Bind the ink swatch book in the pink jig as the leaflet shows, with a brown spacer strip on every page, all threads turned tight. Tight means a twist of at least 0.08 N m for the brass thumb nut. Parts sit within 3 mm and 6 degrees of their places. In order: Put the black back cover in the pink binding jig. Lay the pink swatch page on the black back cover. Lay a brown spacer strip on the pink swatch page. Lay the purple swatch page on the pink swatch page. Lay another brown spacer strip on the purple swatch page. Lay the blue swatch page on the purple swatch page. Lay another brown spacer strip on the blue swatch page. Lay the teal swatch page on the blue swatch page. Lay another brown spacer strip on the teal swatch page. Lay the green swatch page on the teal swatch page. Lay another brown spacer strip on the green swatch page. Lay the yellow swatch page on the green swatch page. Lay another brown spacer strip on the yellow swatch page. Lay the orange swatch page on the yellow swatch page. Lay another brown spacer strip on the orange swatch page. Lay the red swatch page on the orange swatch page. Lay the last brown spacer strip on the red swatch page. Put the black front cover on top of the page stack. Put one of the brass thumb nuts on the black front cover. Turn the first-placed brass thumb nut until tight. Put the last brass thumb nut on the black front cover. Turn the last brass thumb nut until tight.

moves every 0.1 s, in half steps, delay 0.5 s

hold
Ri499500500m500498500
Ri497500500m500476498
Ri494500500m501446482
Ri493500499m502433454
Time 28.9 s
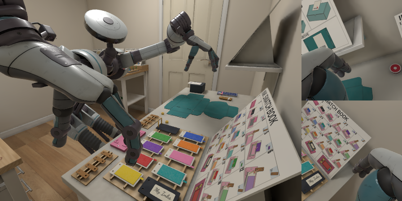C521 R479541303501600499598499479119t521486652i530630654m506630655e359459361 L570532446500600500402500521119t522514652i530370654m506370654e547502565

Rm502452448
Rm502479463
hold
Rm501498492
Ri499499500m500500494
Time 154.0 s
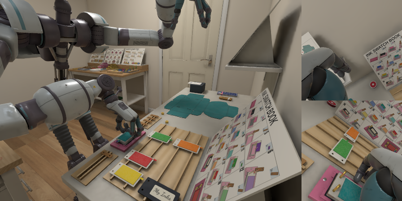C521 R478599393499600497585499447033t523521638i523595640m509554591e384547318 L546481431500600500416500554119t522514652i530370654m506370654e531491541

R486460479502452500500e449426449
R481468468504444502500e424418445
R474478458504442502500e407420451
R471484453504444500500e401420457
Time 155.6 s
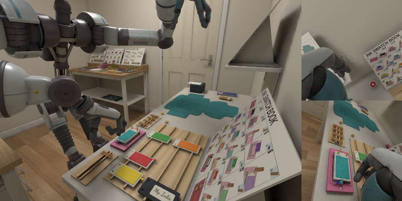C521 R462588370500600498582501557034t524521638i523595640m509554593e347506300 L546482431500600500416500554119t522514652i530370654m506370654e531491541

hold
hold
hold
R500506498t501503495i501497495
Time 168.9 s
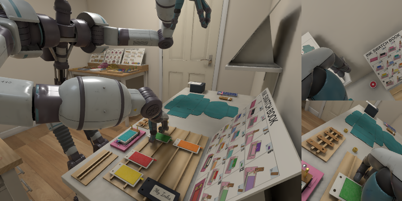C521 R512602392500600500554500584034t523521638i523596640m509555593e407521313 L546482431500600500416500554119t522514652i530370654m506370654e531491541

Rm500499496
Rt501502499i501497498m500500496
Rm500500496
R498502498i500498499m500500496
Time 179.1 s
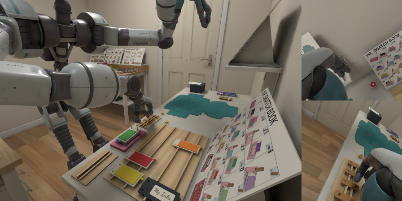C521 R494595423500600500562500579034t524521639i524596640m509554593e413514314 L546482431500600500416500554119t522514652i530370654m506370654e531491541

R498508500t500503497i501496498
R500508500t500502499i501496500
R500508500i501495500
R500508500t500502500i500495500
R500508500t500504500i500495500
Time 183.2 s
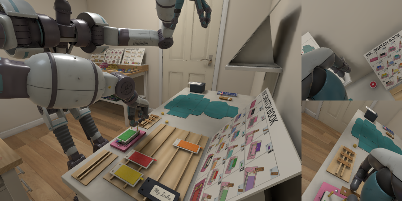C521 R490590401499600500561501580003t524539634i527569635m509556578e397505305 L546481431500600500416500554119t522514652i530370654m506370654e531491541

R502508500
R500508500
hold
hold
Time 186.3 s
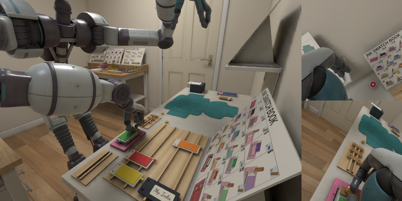C521 R485597403499600497560503580003t524539634i527569635m509556578e395509305 L546481431500600500416500554119t522514652i530370654m506370654e531491541

Rt500497500i499507500m500499506
Rt500494500i499510500m500498509
Rt500491502i498512500m500498509
R500500500t500490501i498512500m499500508
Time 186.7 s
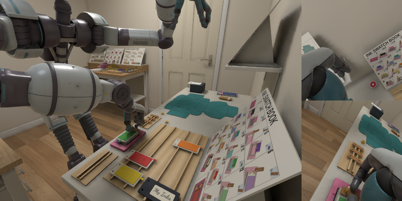C521 R485597403499600497560503580004t524538634i527569636m509556578e395509305 L546482431500600500416500554119t522514652i530370654m506370654e531491541

Rt500490502i499511500m499501506
Rt497490507i498511503
Ri498508505
R500502500500500502500t501494506
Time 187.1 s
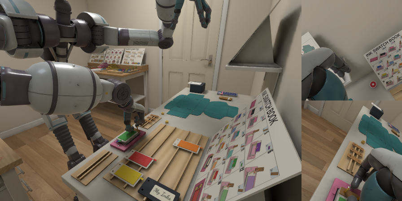C521 R485597403499600497560503580010t524535634i526576635m509554583e396508305 L546482431500600500416500554119t522514652i530370654m506370654e531491541

Rt502494504
R500508496t500494502
Rt501493503
R498508496t499492503
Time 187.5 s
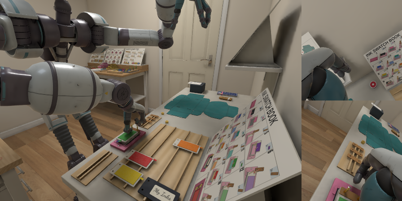C521 R485597403499600497560503580028t524524637i525591636m508554592e396508305 L546481431500600500416500554119t522514652i530370654m506370654e531491541

R498504498t498492503
R498492498t497492502
R500472496t498492501
R501458486502498498500t500498499
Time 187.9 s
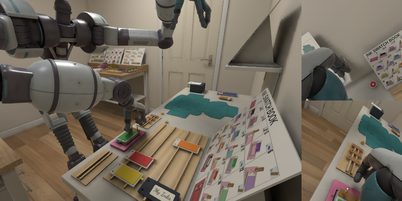C521 R485596403498600496560504580032t523523641i523595640m508554592e397507305 L546482431500600500416500554119t522514652i530370654m506370654e531491541

R499458470t502504498
R495472448502498500500t502506496
R494484422e446476481
R492494402502498500500t501502498e438480482
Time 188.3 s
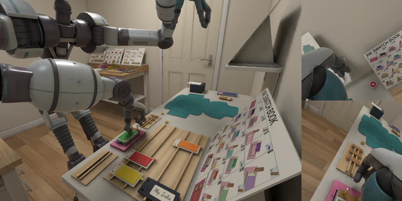C521 R485595403498600496560504580037t521517643i523595640m508554592e397507305 L546482431500600500416500554119t522514652i530370654m506370654e531491541

R492500394502496500500e436488484
R492502394e439494488
R494500394500496502500e445496491
R494500394500496502500e453500495
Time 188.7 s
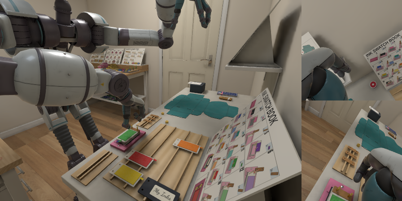C521 R485587397499600497559503581036t522518641i523595640m508554592e391502303 L546481431500600500416500554119t522514652i530370654m506370654e531491541

R492502396e455500494
R492506402500498500500e463500496
R495510412e474502499
R495522428500498500500e486510501
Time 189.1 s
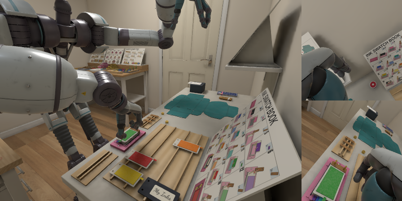C521 R483586376500600499557501582034t523520639i523595640m508554592e377499299 L546482431500600500416500554119t522514652i530370654m506370654e531491541

R497532448500498500500e494514503
R497538470500498500500e500516502
R501534486
R500524496
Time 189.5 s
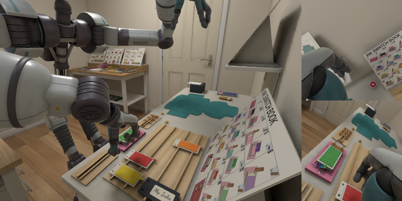C521 R481586354500600499555501583034t523520639i523595640m508554592e368499298 L546481431500600500416500554119t522514652i530370654m506370654e531491541

R500510498
hold
hold
hold
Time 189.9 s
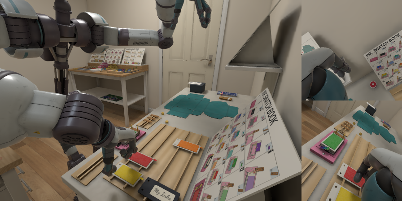C521 R480592342500600500554500584034t523520639i523595640m508554592e365502299 L546482431500600500416500554119t522514652i530370654m506370654e531491541

R506520501
R508538503
R506538503
R506524499
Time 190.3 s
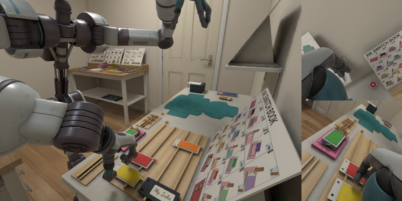C521 R480595341500600500554500584034t523520639i523595640m508554592e366503299 L546481431500600500416500554119t522514652i530370654m506370654e531491541

R502514502
R500508502
R498506502i500501500
hold
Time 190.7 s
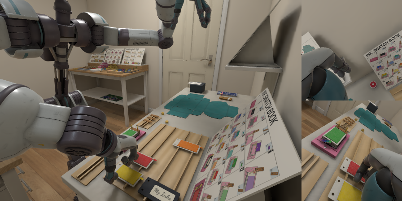C521 R481599342500600500554500584034t523520639i523595640m508554592e368506299 L546481431500600500416500554119t522514652i530370654m506370654e531491541

hold
R500506500i500501501
Rt501502497i501499497
Rt501505495i501495495
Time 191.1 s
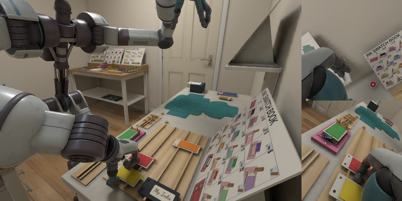C521 R481602342500600500554500584034t523520639i523595640m508554592e369507300 L546481431500600500416500554119t522514652i530370654m506370654e531491541

R500504500
Rt500501499i500499500
Rt500500502i500499501
R500498500t500501502i500497500m501500497
R500498500m501500496
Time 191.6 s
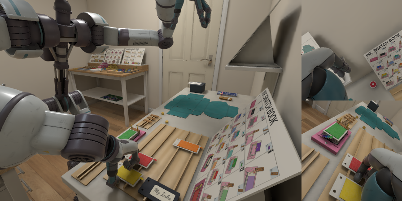C521 R481603342500600500554500584034t523521638i524595640m508554592e369507300 L546482431500600500416500554119t522514652i530370654m506370654e531491541

R500496500t500503499
Ri500497499m500500496
R500498500m500500496
R500498500
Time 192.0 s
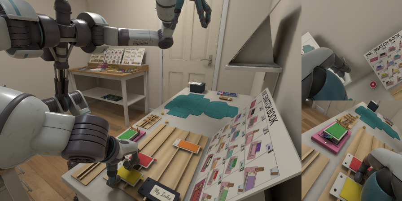C521 R481603342500600500554500584030t524523635i524593637m508554592e369508300 L546481431500600500416500554119t522514652i530370654m506370654e531491541

Rm500500498
R500498500t501503497i501497498
hold
hold
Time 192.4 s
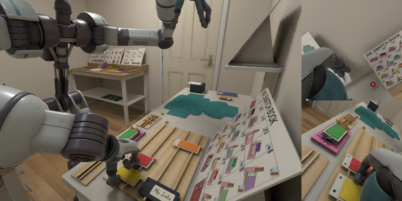C521 R481602342500600500554500584028t524525636i524591636m509555588e368507300 L546481431500600500416500554119t522514652i530370654m506370654e531491541

Rt500504499i500495499
hold
hold
R500494500e502490498
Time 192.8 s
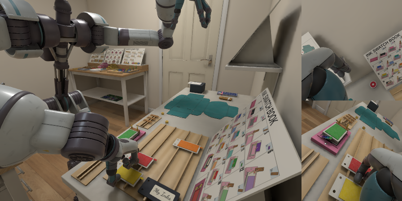C521 R481602342500600500554500584027t524525635i525590636m509555584e368507300 L546481431500600500416500554119t522514652i530370654m506370654e531491541

R500484502500502500500
R501464506500520500500
R497450512500538500500
R494450525498548500500
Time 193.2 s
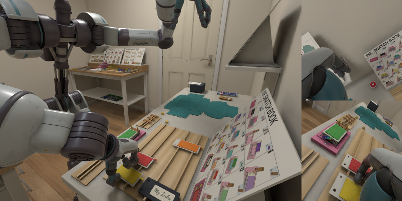C521 R481602342500600500554500584027t524526634i525591635m509555584e368507300 L546481431500600500416500554119t522514652i530370654m506370654e531491541

R494460539498548500500
R495472549498546500500
R495482553500544500500e482508502
R493490555500544500500e477542506
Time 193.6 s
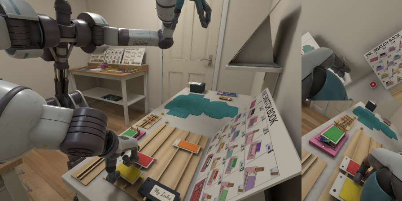C521 R482598343500600500558500581027t524525634i525591635m509555584e367504299 L547482431500600500416500554119t522514652i530370654m506370654e531491541

R492496559498548500500e479568510
R490500563498552498500e493572513
R491500569498556498500
R493500571498558498500
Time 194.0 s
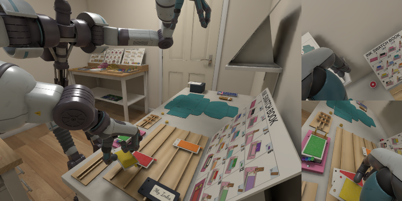C521 R480589350499600498582502557027t524525634i525591635m509555584e361498298 L546481431500600500416500554119t522514652i530370654m506370654e531491541

R495500573496560500500
R493502575496560500500
R493502573496558500500e586572534
R493506569496554500500e592570539
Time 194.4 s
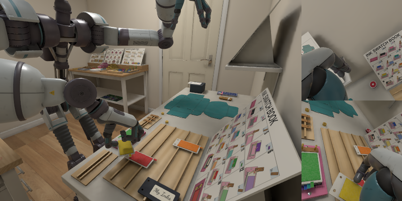C521 R479588362498600498597502525027t524525634i525591635m509555584e358509300 L546482431500600500416500554119t522514652i530370654m506370654e531491541

R494508557496546502500e585562542
R494512541496534502500
R496510524496522502500
R497510512496512502500
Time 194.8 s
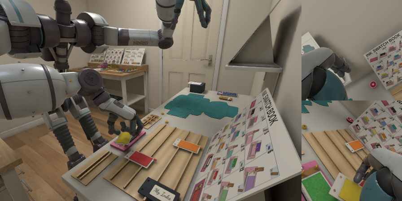C521 R478588377499600498598501483027t524525634i525591635m509555584e368523304 L546481431500600500416500554119t522514652i530370654m506370654e531491541

hold
hold
hold
R500502502
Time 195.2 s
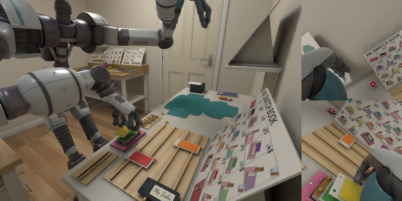C521 R477589389499600498587500451027t524525634i525591635m509555584e383535311 L547481431500600500416500554119t522514652i530370654m506370654e531491541

R505504510
R510506517502500500500
R510508517
R507508509
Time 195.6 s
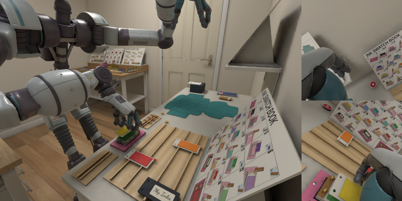C521 R476590390498600497584500446027t524525634i525591635m509555584e386538313 L546481431500600500416500554119t522514652i530370654m506370654e531491541

R502508504
R500508500
R500510500
R500510500
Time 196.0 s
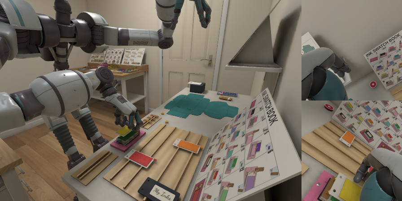C521 R478591393498600498584500447027t524525634i525591635m509555584e388539314 L546482431500600500416500554119t522514652i530370654m506370654e531491541

hold
hold
hold
R498504500
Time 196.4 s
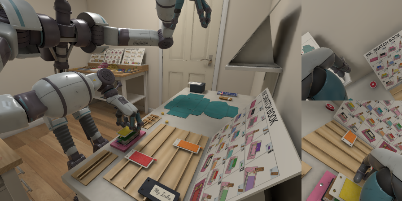C521 R478592393498600498584500446027t524525634i525591635m509555584e388541315 L546481431500600500416500554119t522514652i530370654m506370654e531491541

R498508500
R500510500502502500500
R500510498e498498498
R500512498500500500500
R500512500
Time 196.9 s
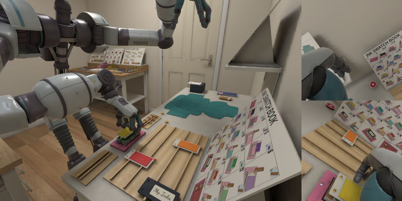C521 R478594393498600498584500447027t524525634i525591635m509555584e388541316 L546481431500600500416500554119t522514652i530370654m506370654e531491541

R500508500
R500504500
hold
hold
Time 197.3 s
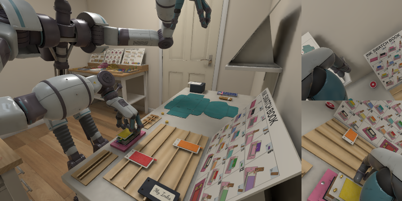C521 R478595393498600499584501446027t524525634i525591635m509555584e387542316 L546482431500600500416500554119t522514652i530370654m506370654e531491541

hold
Rt500502499i500498499
Rt500499500i500499500
Ri500501500
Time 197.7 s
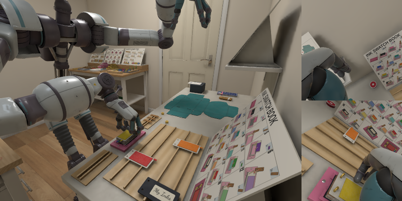C521 R478597393498600498584501446027t524525634i525591635m509555584e387542316 L546481431500600500416500554119t522514652i530370654m506370654e531491541

hold
Rt500498500i500502500
hold
Rt499497504i499504505m500500501
Rt499498503m500500504
Ri499502503m500500506
Rt499499502m500500506
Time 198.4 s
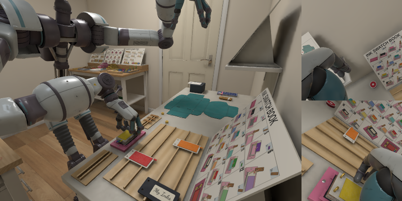C521 R478597393498600498584501446028t524524634i525591635m509555584e387542316 L546481431500600500416500554119t522514652i530370654m506370654e531491541

R500498500m500500504
R500492500t500500501m500500503
R500484500t501500500
R502476500
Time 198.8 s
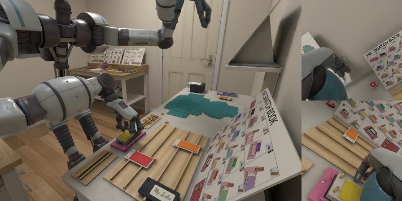C521 R478597393498600498584501446033t523521637i524596640m509554587e387542316 L546481431500600500416500554119t522514652i530370654m506370654e531491541

R505468506500490500500
R510460517500470500500e506466483
R517462530502454500500e510458481
R525474546502446500500e519464486
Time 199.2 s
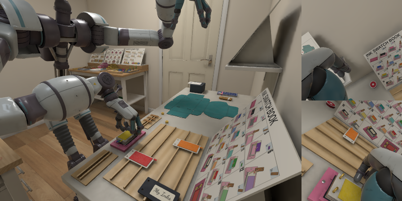C521 R478596393498600498584501446034t523521638i523595640m509554592e387542316 L546482431500600500416500554119t522514652i530370654m506370654e531491541

R530488555502444500500e526472495
R534494559502442500500e530476499
R536496561504442500500e534476501
R534500563504442500500e539478504
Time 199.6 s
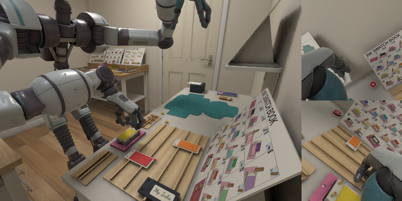C521 R480589396499600498591500458034t524521638i523595640m509554593e388538314 L546481431500600500416500554119t522514652i530370654m506370654e531491541

R536498559504444500500e543474506
R534500559504444500500e549472507
R532506561506442499500e553472511
R534510561504442500500
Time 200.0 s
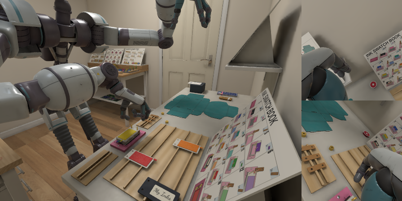C521 R486586407499600497600501498034t524521638i523595640m509554593e394531313 L546481431500600500416500554119t522514652i530370654m506370654e531491541

R531520551504446500500
R522532540504450500500
R514538525504458500500
R507536513504466500500
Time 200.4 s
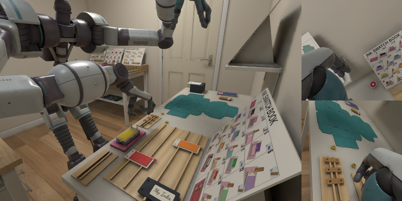C521 R493586420499600498592501538034t524521638i523595640m509554593e404526314 L546482431500600500416500554119t522514652i530370654m506370654e531491541

R502526504502478502500
hold
hold
hold
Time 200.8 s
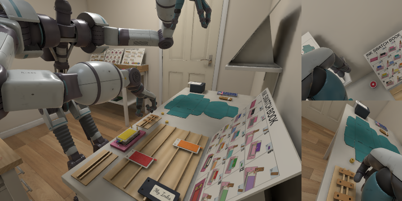C521 R499592430500600499571501570034t524521638i523595640m509554593e416521318 L547482431500600500416500554119t522514652i530370654m506370654e531491541

R502504500t500504495i501497495
R504506500502502498500t500505495i501495495e498500500
R502508500
R500508498t500503499i500496500
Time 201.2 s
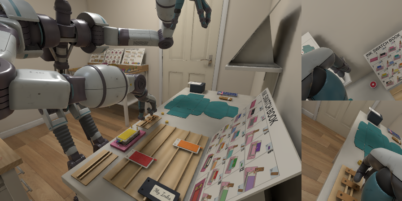C521 R499596431499600500561501579034t524521638i523595640m509554593e419520319 L546481431500600500416500554119t522514652i530370654m506370654e531491541

R500510500i501495500
R502508500i501495500
R500508500t501502500i501495500
R500508500t500505500i500495500
R500508500i500495500
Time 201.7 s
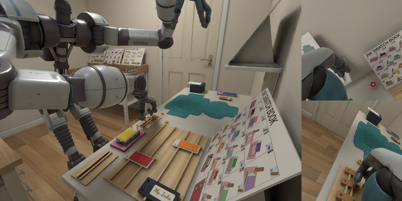C521 R500597431500600500562500578027t524525634i525591635m509554593e419520319 L547481431500600500416500554119t522514652i530370654m506370654e531491541

R500508500t500504500i500495500
R500508500t500503500i500495500
R500508500t500503500i500495500
R500508500t500503500i501495500
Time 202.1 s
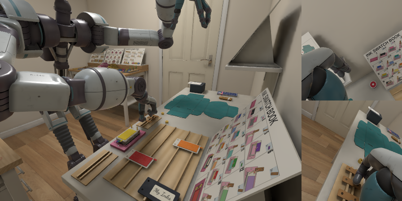C521 R500599430500600500562500578022t524527634i526585635m509554593e419521320 L546482431500600500416500554119t522514652i530370654m506370654e531491541

R500506500t500504500i501495500
R500506500t500504500i501495500
R500506500t500504500i500495500
Rt500504499i500495500
